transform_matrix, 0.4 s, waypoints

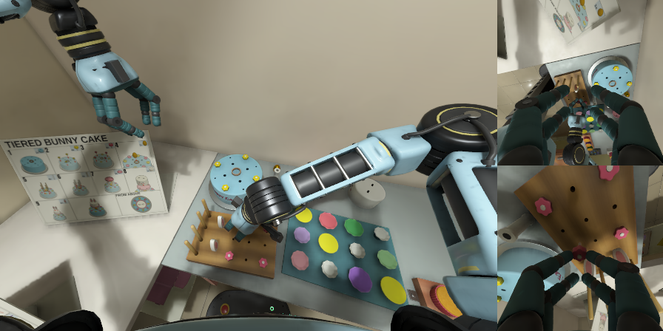R 326 23 106, 21 27 -94, -80 59 0, 16, tips 19 -17 131, 19 15 130, -19 10 129, -19 -9 129. L 443 232 362, -8 -16 -98, 89 -46 0, 29, tips 19 23 131, 19 -22 131, -19 -22 131, -19 23 131. Base. Camera 131 0 579, 66 -1 -75, -1 -100 0
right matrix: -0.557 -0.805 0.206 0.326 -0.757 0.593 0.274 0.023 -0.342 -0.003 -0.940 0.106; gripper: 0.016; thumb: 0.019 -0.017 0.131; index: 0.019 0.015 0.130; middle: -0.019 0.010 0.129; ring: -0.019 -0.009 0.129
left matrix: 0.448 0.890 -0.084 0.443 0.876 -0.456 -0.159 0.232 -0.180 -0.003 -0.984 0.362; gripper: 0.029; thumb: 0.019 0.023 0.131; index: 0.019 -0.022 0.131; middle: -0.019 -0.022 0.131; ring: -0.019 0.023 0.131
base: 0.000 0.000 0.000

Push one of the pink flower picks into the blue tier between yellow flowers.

right matrix: -0.681 -0.691 0.244 0.423 -0.650 0.723 0.233 0.077 -0.337 0.001 -0.941 0.149; gripper: 0.001; thumb: 0.019 -0.012 0.130; index: 0.019 0.010 0.129; ring: -0.019 -0.010 0.129
left matrix: 0.448 0.890 -0.085 0.444 0.876 -0.456 -0.159 0.233 -0.181 -0.003 -0.984 0.362; index: 0.019 -0.023 0.132; middle: -0.019 -0.023 0.132
